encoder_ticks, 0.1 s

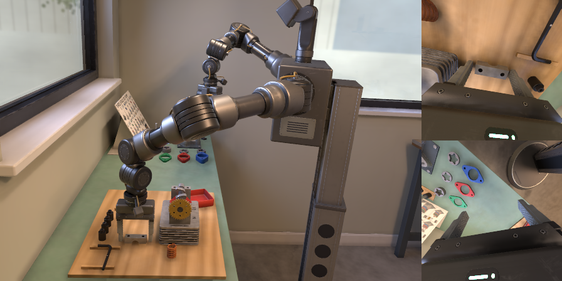R joints 120 32 -113 124 -71 17 -67, 446 -218 1146, 0 0 -100, -92 40 0, 110. L joints 87 54 -122 81 -55 3 44, 498 500 888, 0 0 -100, 96 27 0, 80. Torso joints 850. Base. Camera 88 1431 1533, 19 -93 -30, -97 -22 6
3411,2414,763,3454,1242,2244,1281,110,3034,2667,661,2971,1418,2082,2551,80,850,0,0,2048

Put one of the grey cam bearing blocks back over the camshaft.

3411,2413,763,3454,1242,2244,1281,110,3033,2667,660,2971,1418,2083,2551,53,849,0,0,2048
